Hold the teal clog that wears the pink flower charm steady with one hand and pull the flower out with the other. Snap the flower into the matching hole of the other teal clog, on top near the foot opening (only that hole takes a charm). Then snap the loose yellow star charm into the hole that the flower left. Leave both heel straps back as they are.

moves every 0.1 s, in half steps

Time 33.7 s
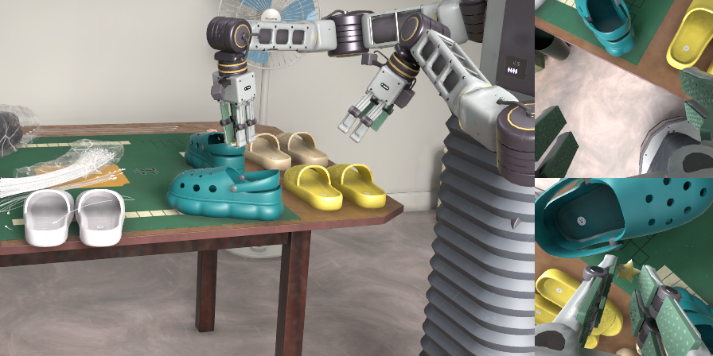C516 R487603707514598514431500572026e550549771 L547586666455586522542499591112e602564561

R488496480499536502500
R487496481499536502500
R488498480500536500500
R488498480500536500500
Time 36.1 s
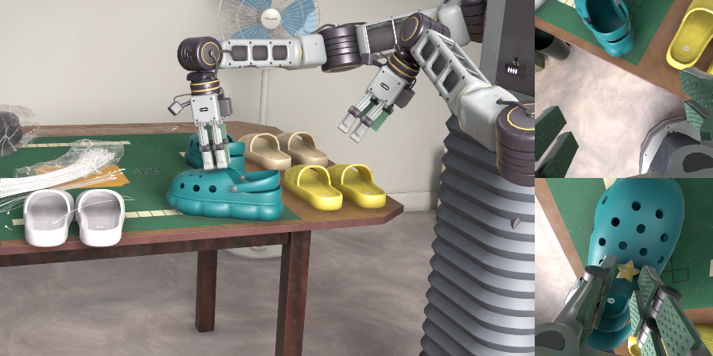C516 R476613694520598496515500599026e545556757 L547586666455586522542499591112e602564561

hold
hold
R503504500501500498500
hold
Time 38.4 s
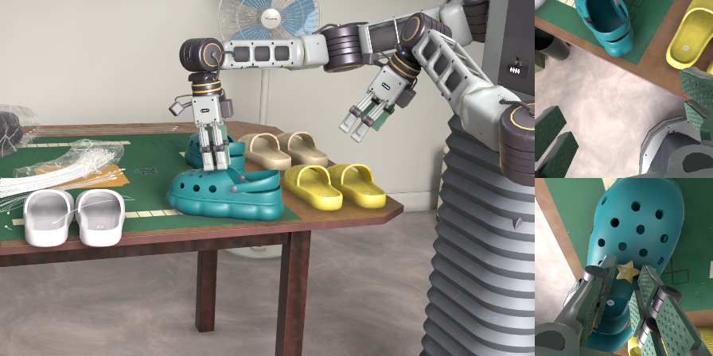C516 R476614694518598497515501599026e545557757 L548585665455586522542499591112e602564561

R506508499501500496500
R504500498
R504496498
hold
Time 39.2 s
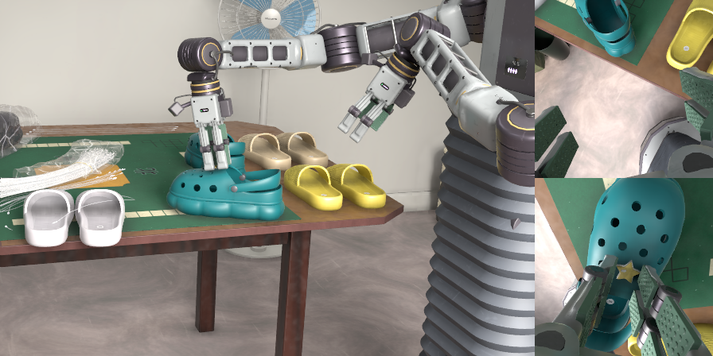C516 R476614694520598497515500599026e545556757 L547586666455586522542499591112e602564561

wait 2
R503494500
hold
R503498500
R503502500
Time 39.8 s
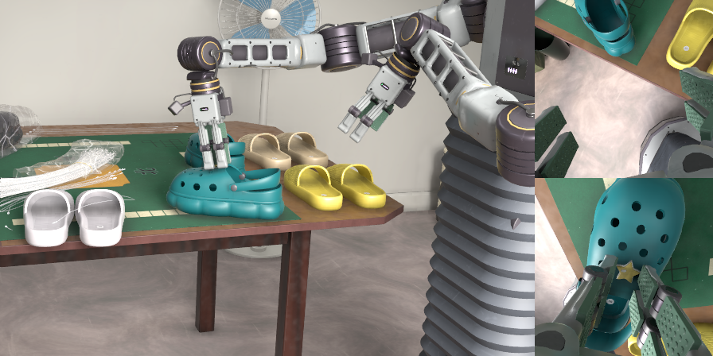C516 R476613694520598497515500599026e545556757 L547586666455586522542499591112e602564561

R503502500
R501498498500500500512
hold
hold
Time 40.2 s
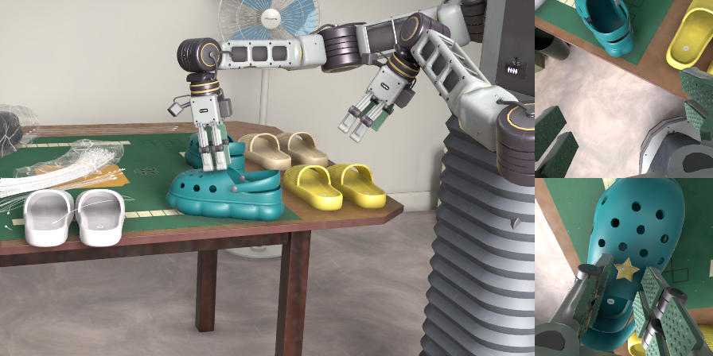C516 R476614694520598497515500599038e545556756 L547586666455586522542499591112e602564561

hold
R504494498
R504484498
R503474500
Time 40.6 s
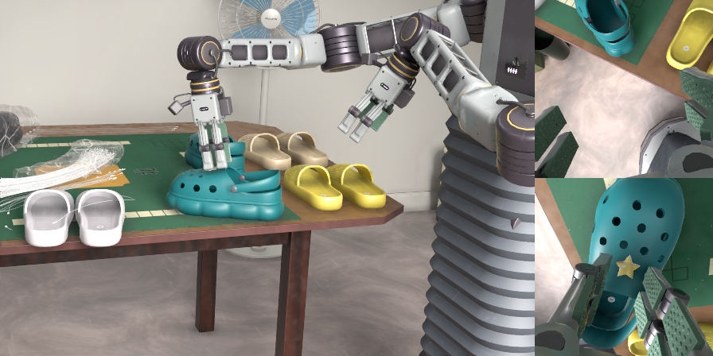C516 R476612694520598497515500599038e545556756 L547586666455586522542499591112e602564561

R503468500
R503470500
R503480500
hold
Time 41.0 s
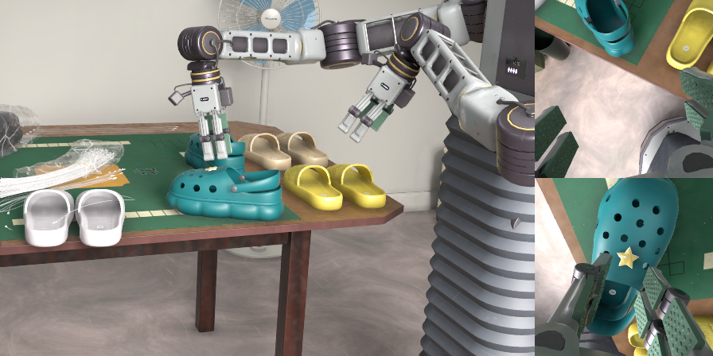C516 R476608694520598497515500599038e545554757 L547586666455586522542499591112e602564561

hold
hold
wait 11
R494502498496484502500
R484508497495470503500
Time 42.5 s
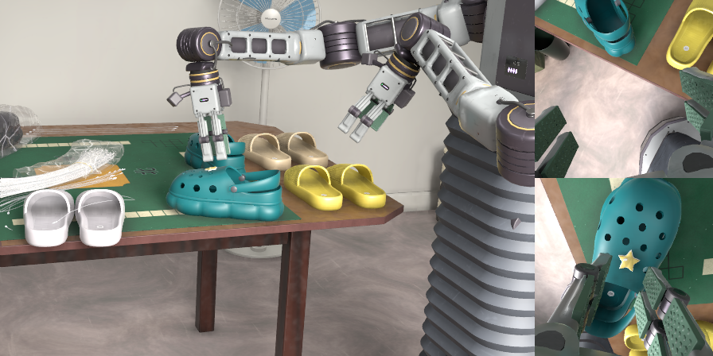C516 R474609694520598497507502600038e544554756 L547586666455586522542499591112e602564561

R481510498495464503500
R481510498493464505500
R484512497492464504500
R486510499495466503500
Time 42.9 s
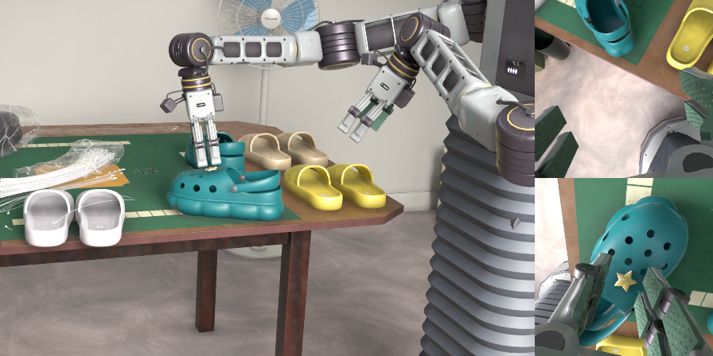C516 R470612693519598497480507598038e543554753 L547586666455586522542499591112e602564561

R491504498497478503500
hold
hold
hold
R502504501
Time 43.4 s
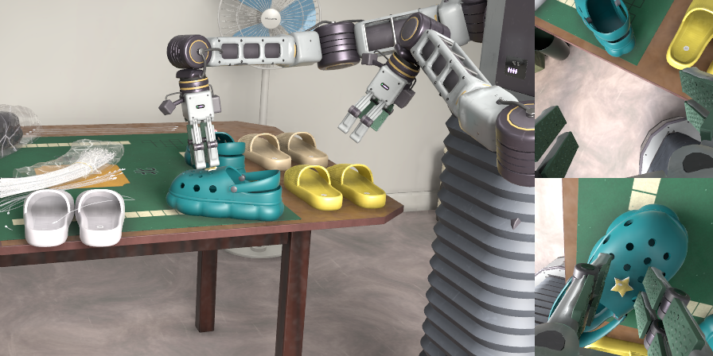C516 R469613693518598497474507596038e543554751 L547586666455586522542499591112e602564561

R502512504
R503512503
R503508500
hold
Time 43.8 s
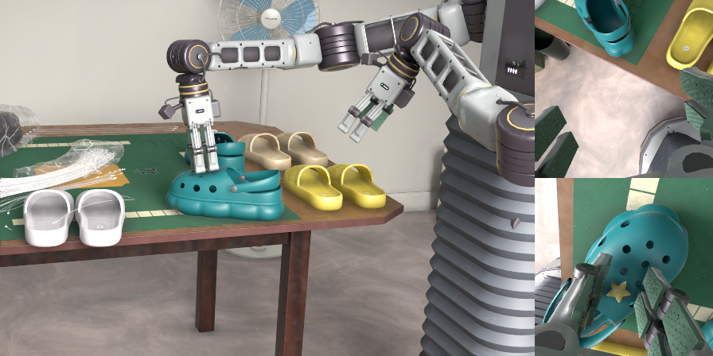C516 R469616693518598497474507596038e543555751 L547586666455586522542499591112e602564561

hold
R503496500500502500462
hold
R503496500500500500500
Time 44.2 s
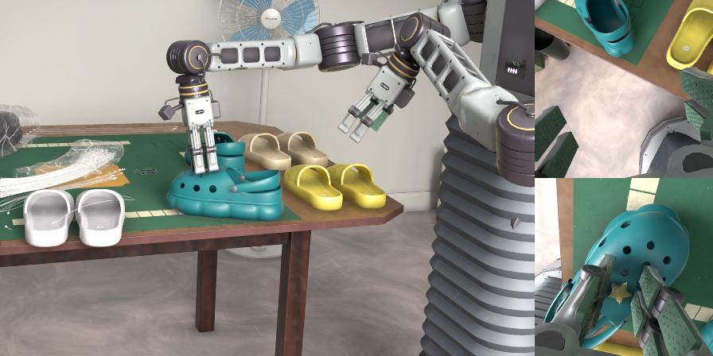C516 R469616693518598497475507597025e543555751 L547586666455586522542499591112e602564561

hold
hold
hold
R506496499502504507500
R507494498503506515500
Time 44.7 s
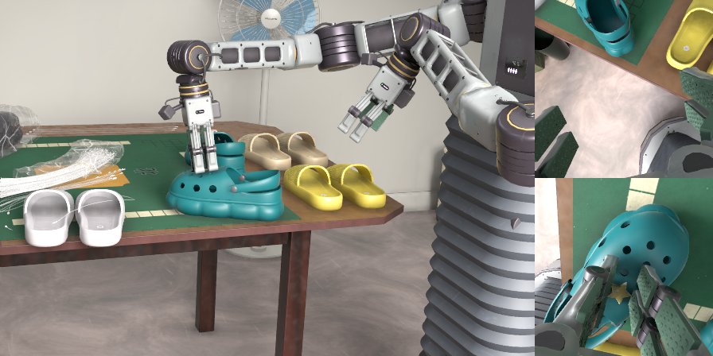C516 R469615693516599497476506597025e543555752 L547586666455586522542499591112e602564561

R507496498503506518500
R507496498503506515500
R507498498502506510500
hold
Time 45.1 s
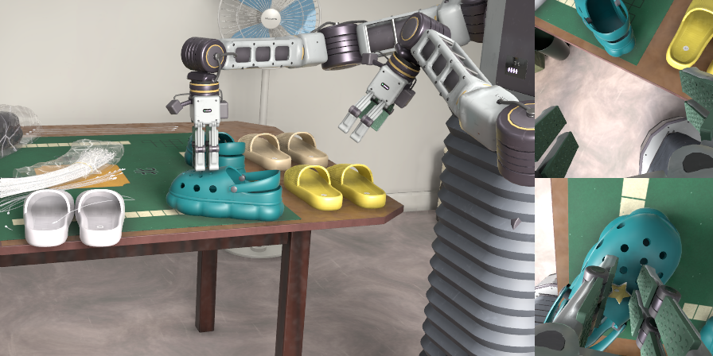C516 R470615694505600499480502598025e545555758 L548586666455586522542499591112e602564561

R503500497500500500500
hold
hold
R505500497501502506500
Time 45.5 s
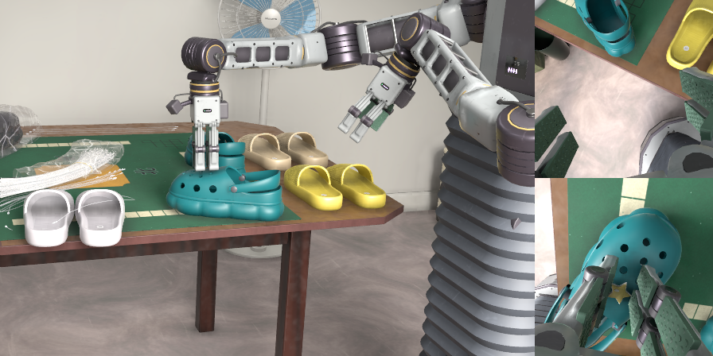C516 R470615693505600499480502598025e545555758 L547586666455586522542499591112e602564561

R507498498502506510500
R507498498503508513500
R507498498503506513500
hold
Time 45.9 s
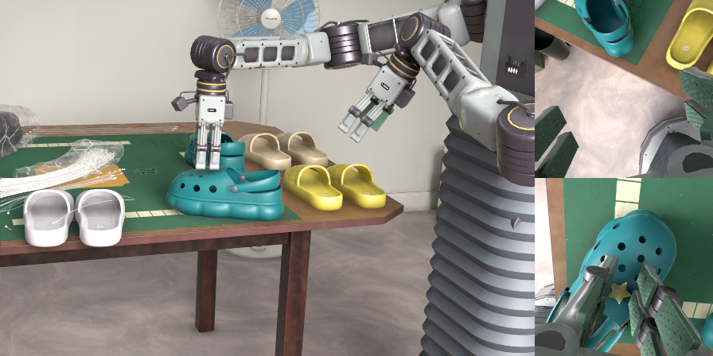C516 R470614694496600500484499599025e547555762 L548586666455586522542499591112e602564561

hold
hold
R506510499501502498500
R506518502
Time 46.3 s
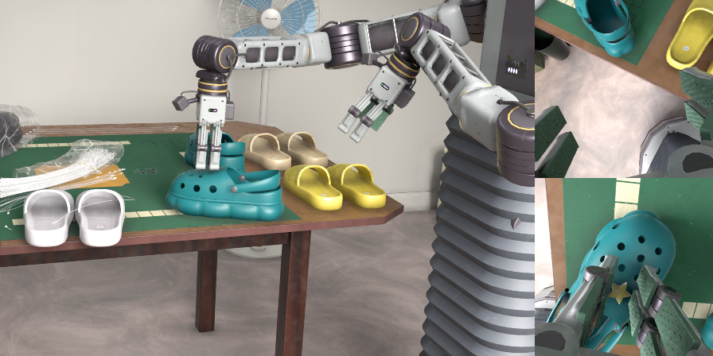C516 R470614694496600500484499599025e547555762 L547586666455586522542499591112e602564561

R506520502503500500500
hold
hold
R506524502
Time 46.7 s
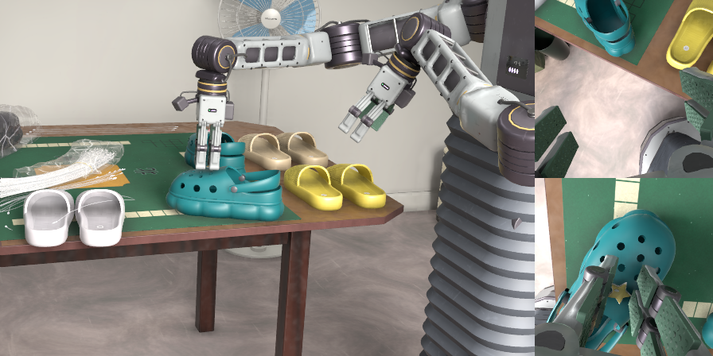C516 R470614694497600500485499599025e547555761 L548586666455586522542499591112e602564561

R506528502
hold
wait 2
R507532504
R507536504503498503500
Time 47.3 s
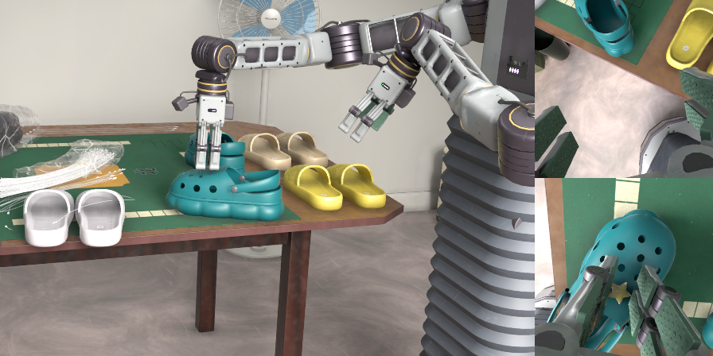C516 R470614694497600500485500599025e547555761 L548585666455586522542499591112e602564561

hold
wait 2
R509542505
R511548506507498501500
hold
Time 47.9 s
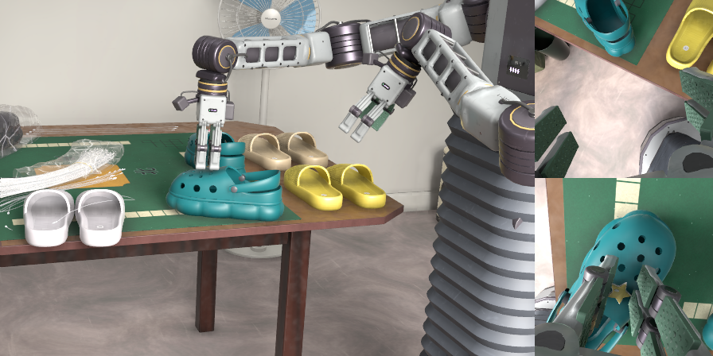C516 R470614694496600500484500599025e547555761 L548585665455586522542499591112e602564561

hold
hold
R511554506
R511560509
R511562509
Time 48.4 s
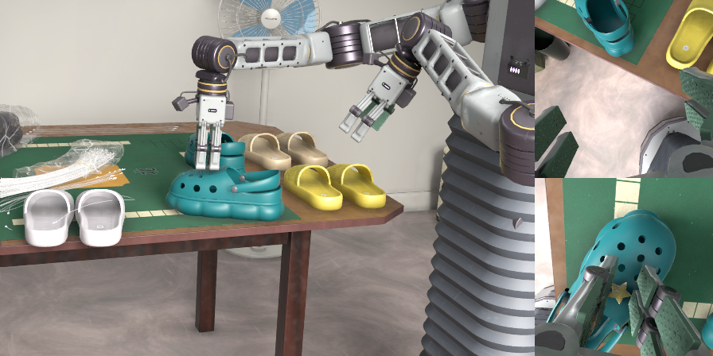C516 R470614694497600500484500599025e547556761 L548585665455586522542499591112e602564561

hold
hold
R511566509
R512570510507498504500
hold
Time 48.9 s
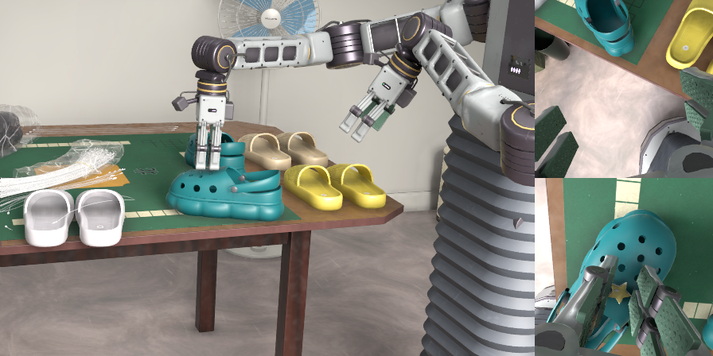C516 R470614694497600499484500599025e547556761 L548585665455586522542499591112e602564561

hold
R511550506506498502500
R507530504506500502500
R504514501503502503500
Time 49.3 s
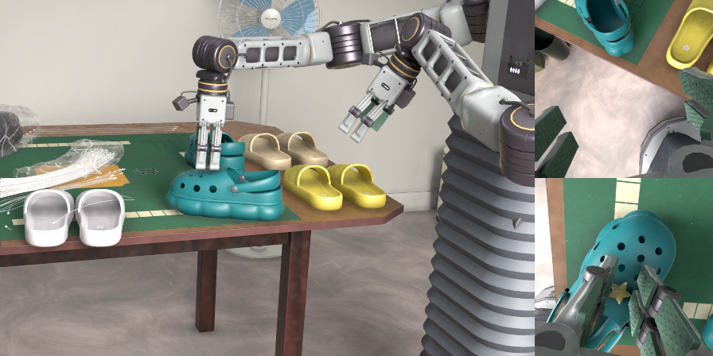C516 R470614694496600500484500599025e547555761 L548586665455586522542499591112e602564561

R504500498502504501500
R503498500500512503500
R504498501500518503500
R504498501500520500500
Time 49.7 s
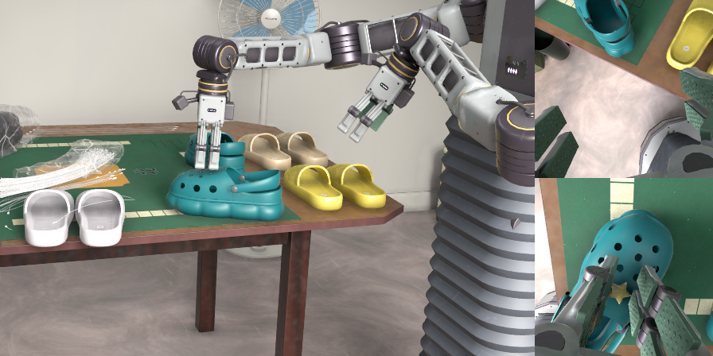C516 R470614694495600500492499600025e547555762 L547586666455586522542499591112e602564561

R504500501500520500500
R503500500500512500500
hold
hold
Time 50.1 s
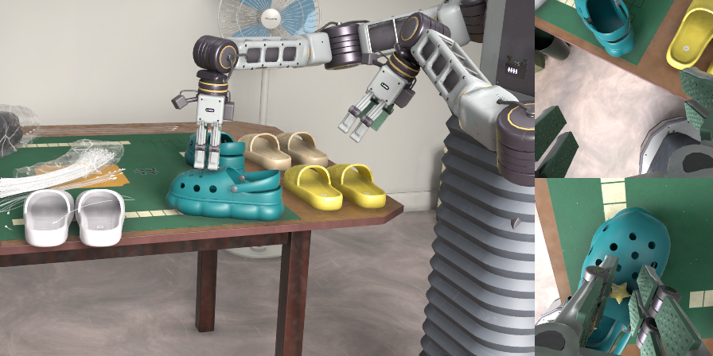C516 R470614694496600501501499600025e547556762 L547585666455586522542499591112e602564561

R506510499500500497500
R507520501
R509522502
R509522502501500498500
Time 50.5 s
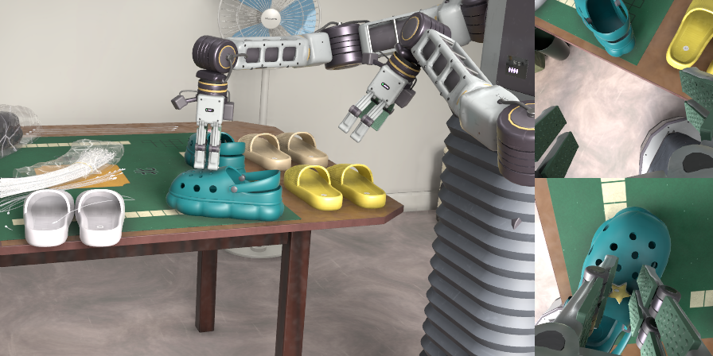C516 R470614694496600500501500600025e547556762 L548585666455586522542499591112e602564561

hold
hold
R507528504
R507534504
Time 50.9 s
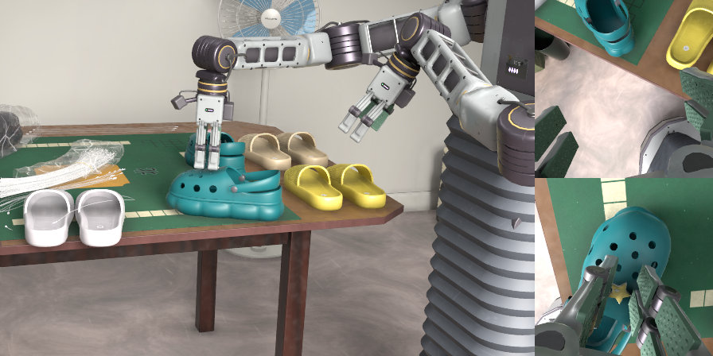C516 R470614694497600500501500600025e547556762 L548585666455586522542499591112e602564561

hold
hold
hold
R504514501
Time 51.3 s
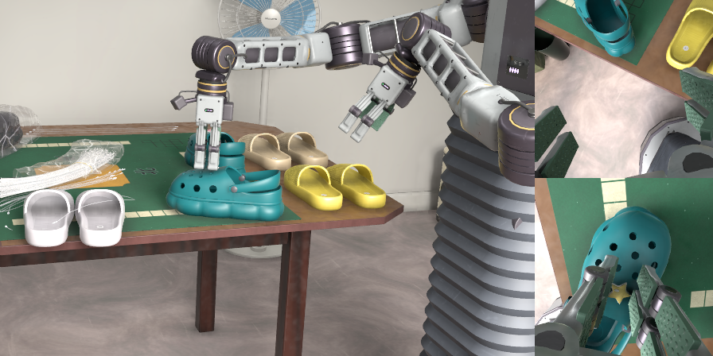C516 R470614694497600500501500600025e547556761 L548585666455586522542499591112e602564561

R503500500500500500500
R503496500
hold
hold
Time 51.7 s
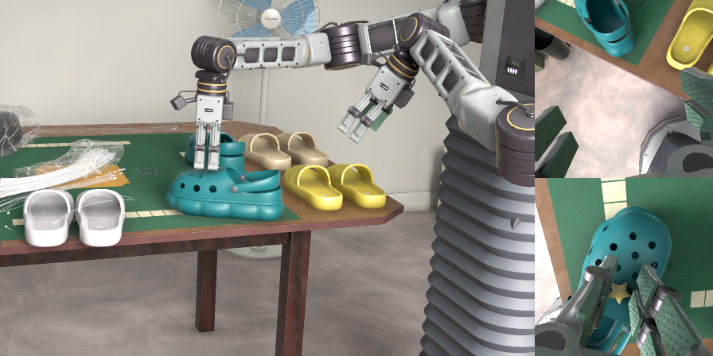C516 R470614694497600500501500600025e547556762 L547586666455587522542499591112e602564561

L504496498
hold
R501492498
R501488498
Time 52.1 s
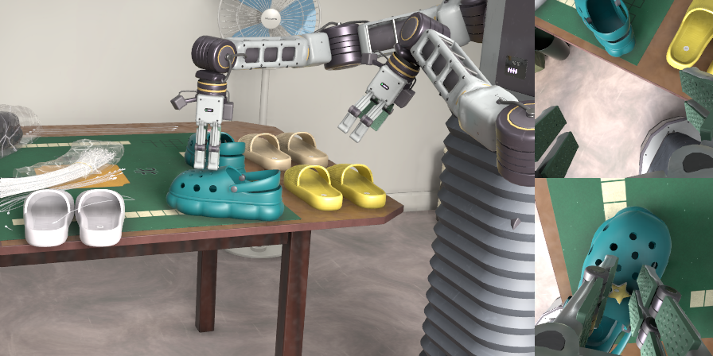C516 R470614694497600500501500600025e547556762 L547585666455586522542499591112e602564561

hold
R504490498
hold
hold
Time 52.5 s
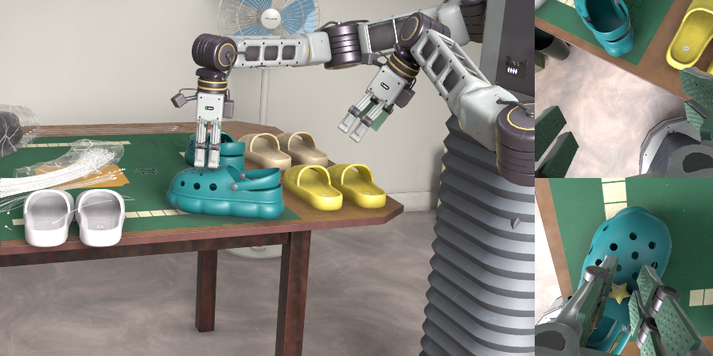C516 R470613694497600500501500600025e547555762 L547585666455586522542499591112e602564561

hold
R501502498
R501506498
hold
R503498500500500500505
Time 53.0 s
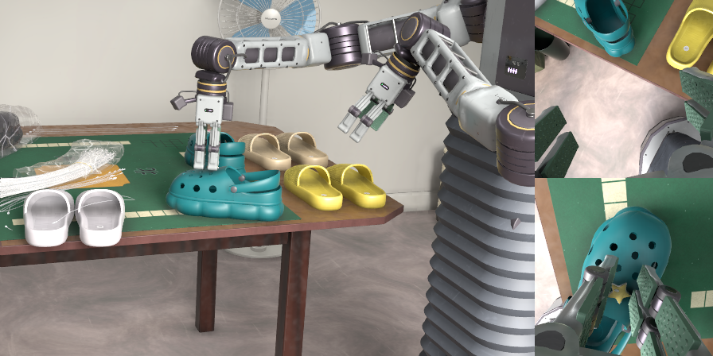C516 R470614694497600500501500600025e547556762 L547585666455586522542499591112e602564561

hold
R503498500500500500508
hold
hold
hold
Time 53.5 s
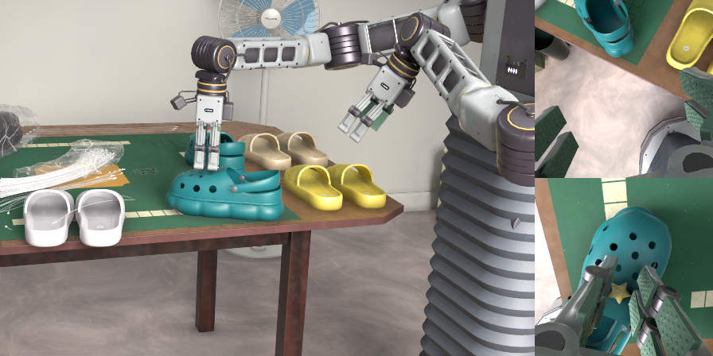C516 R470614694497600500501500600025e547556762 L547585666455586522542499591112e602564561

R503498500500500500510
hold
hold
hold
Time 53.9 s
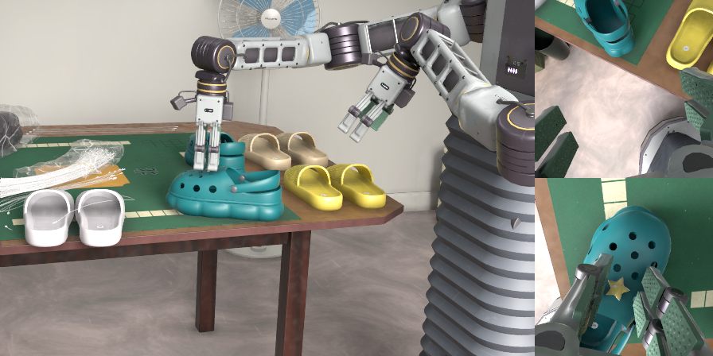C516 R470614694497600500501500600035e547556762 L547585666455586522542499591112e602564561

hold
hold
R501496498501508493500 L464508519500500503460
R498496499500514484500 L423518540503500505460
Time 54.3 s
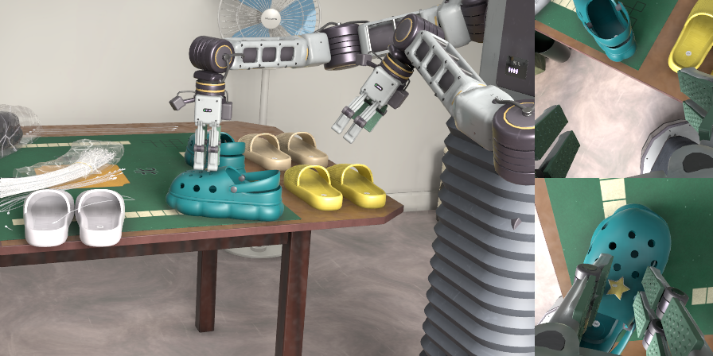C516 R470614694501600500505500600035e547556761 L542587668454586522542499591104e601564562

R493498499497516482500 L404524548504500508460
R493500499497516482500 L405524546504500508460
R497502497500516482500 L409522547504500508460
R498502499498514483500 L409520547504500511460
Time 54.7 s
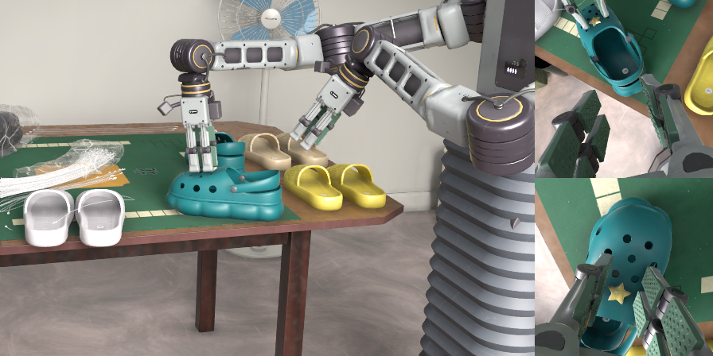C516 R468615694515599498517499599035e544556753 L521593678450583524542499591037e594564574

R501500498498508490500 L409522547504498511460
R503496500500504497500 L411526546504500508472
L419536542504500508500
L430550535
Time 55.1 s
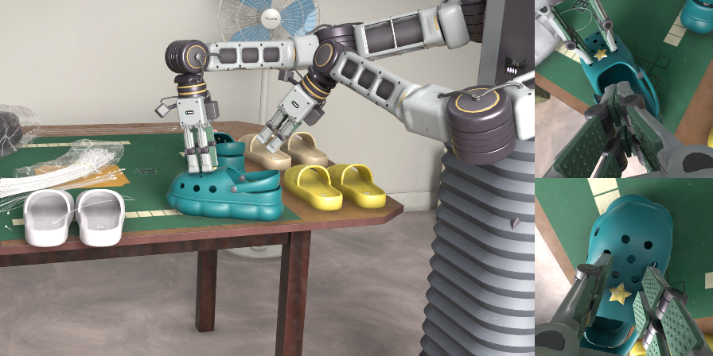C516 R468616694518598497520499598035e543556751 L501600688445580525541500591000e590564588

L448564525502500504500
L466568516502500504500
L484544507
hold
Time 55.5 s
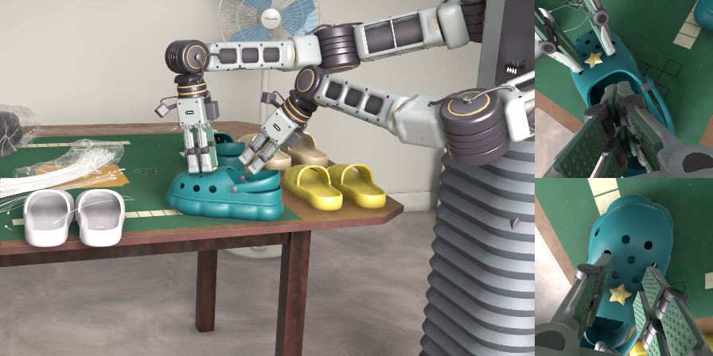C516 R468616694518598497520499598035e543556751 L494612691444579525541500591000e590567596

L503498500
hold
L502502501
L493522505
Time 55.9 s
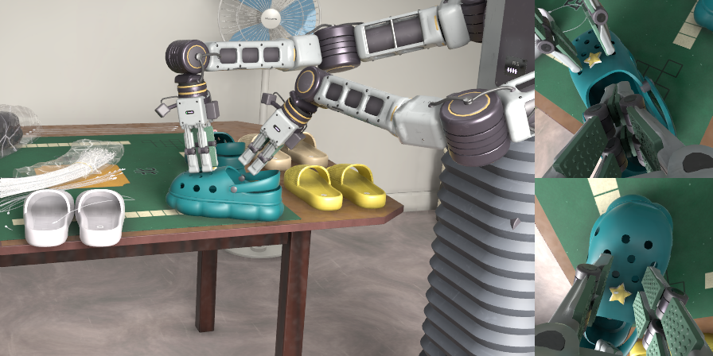C516 R468615694518598497520499598035e543556751 L494613691444579525541500591000e590567597

L485542509
L484550507
L485546509
L489536504
